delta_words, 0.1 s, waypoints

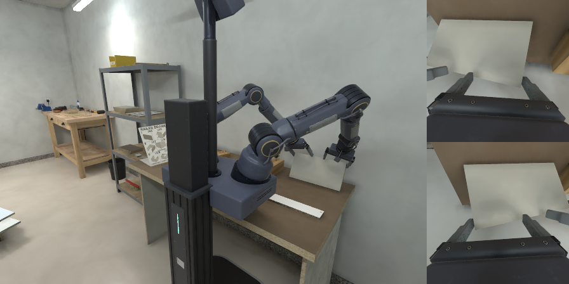R 682 442 1129, 17 78 61, -82 -23 52, 110. L 545 443 1259, 60 77 21, -59 24 77, 110. Base. Camera 597, 0 27 96, 100 1 0

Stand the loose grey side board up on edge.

R left 34 up 3 near 21 tipaway 10 ccw 1 tipright 7 L left 20 up 3 near 37 tipaway 9 cw 1 tipright 10 B500499501
